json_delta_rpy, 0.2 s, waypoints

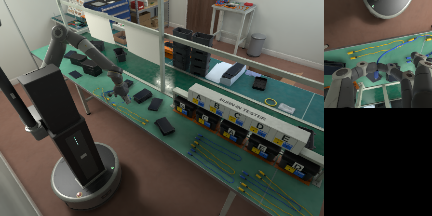R -230 -409 926, 8 -18 -98, 98 -17 11, 0, tips 0 -14 158, 30 97 175, 0 7 161, -30 97 175. Base. Camera -1203 208 1868, 52 -53 -68, -73 -68 -3

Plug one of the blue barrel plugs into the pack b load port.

{"arm": {"position": {"x": -0.4, "y": 0.0, "z": 0.0}, "thumb": {"thumb_x": 0.0, "thumb_y": 4.1, "thumb_z": -2.1}, "index": {"index_x": 0.0, "index_y": 0.4, "index_z": -0.2}, "middle": {"middle_x": 0.0, "middle_y": -6.2, "middle_z": -4.1}, "ring": {"ring_x": 0.0, "ring_y": 0.4, "ring_z": -0.2}}, "base": {"forward": -62.8, "left": 0.0, "turn_left": 0.0}}
